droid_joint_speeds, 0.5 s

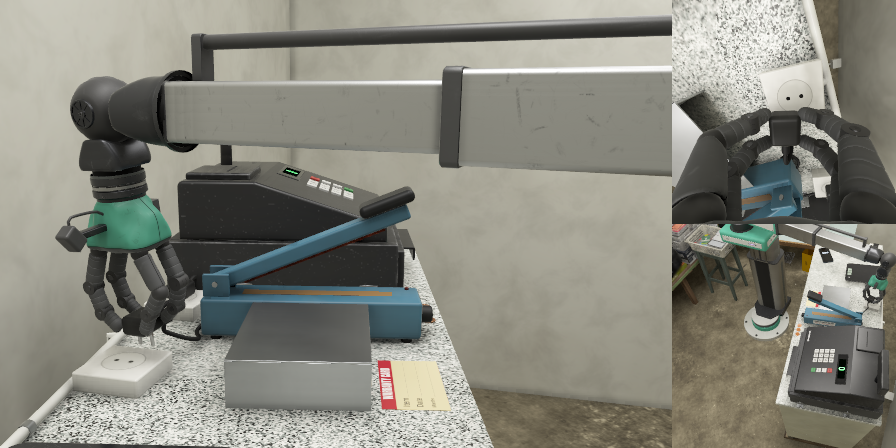R joints -79 218 263 -5 -93 0, 250 928 75, 8 -7 -99, 19 98 -5, 29, tips 18 -21 145, 18 23 145, -18 24 145, -18 -21 146. Torso joints 910. Camera -371 545 333, 95 22 -20, 23 -97 1

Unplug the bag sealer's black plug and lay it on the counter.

[0.01, 0.009, 0.007, -0.25, -0.23, 0.53, 0.89, 0.000, 0.000, 0.000, 0.000, 0.000, 0.000, 0.000, 0.000, 0.000, 0.000, 0.000, 0.000, -0.002]
